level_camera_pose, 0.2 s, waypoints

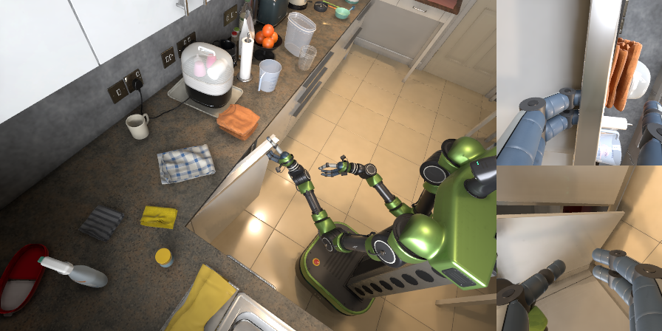R 532 1182 746, -80 57 16, 58 82 -3, 32, tips 0 -25 146, 12 24 146, -12 23 147. L 186 1039 772, -83 5 56, -4 -100 3, 61, tips 0 86 140, 12 8 135, -12 9 133. Base. Camera 1903, 7 84 54, 100 -9 0
R633795437420557516558582497032t500500500i500500500m500500500 L547760443417505556496400503061t500500500i500500500m500500500 B500500500

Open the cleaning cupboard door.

R633795436420557516558582497032i500501500m500501500 L551760439418505557496400503062t500501500i500499496m500499500
